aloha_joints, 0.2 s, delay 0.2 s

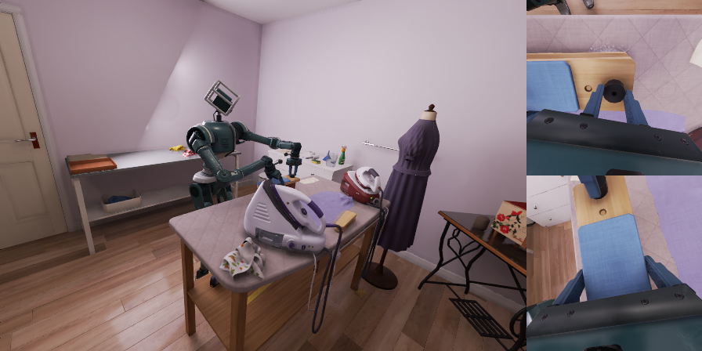R joints 53 16 -61 94 -121 70 -6, 484 72 991, 20 57 -80, 94 -35 -2, 100. L joints 72 37 -67 81 74 -98 7, 540 224 1015, 1 -1 -100, 55 84 -1, 36. Torso joints 479. Base. Camera 1001 -1265 1536, -40 85 -34, 89 45 8
[1.248, 0.651, -1.161, 1.422, 1.288, -1.717, 0.118, 0.32, 0.928, 0.283, -1.058, 1.649, -2.108, 1.221, -0.100, 0.90, 0.479, 0.000, 0.000, 0.000]

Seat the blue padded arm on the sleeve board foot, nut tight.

[1.293, 0.665, -1.237, 1.435, 1.319, -1.685, -0.767, 0.01, 0.926, 0.287, -1.055, 1.656, -2.109, 1.219, -0.098, 0.81, 0.479, 0.000, 0.000, 0.000]
